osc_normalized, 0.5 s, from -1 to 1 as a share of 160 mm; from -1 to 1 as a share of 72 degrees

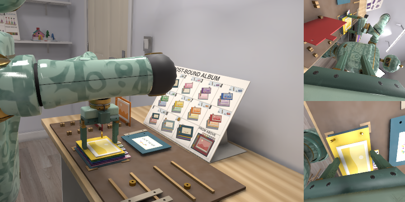R 400 -5 51, 0 -1 -100, 100 1 0, 93. L 439 293 200, -42 -86 -28, -12 -25 96, 40. Camera 111 -741 401, 53 81 -25, 84 -54 5

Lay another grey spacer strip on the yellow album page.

[-0.003, -0.183, 0.179, -0.002, 0.001, 0.052, -0.67, 0.104, -0.154, -0.118, -0.026, -0.170, -0.229, 0.27]
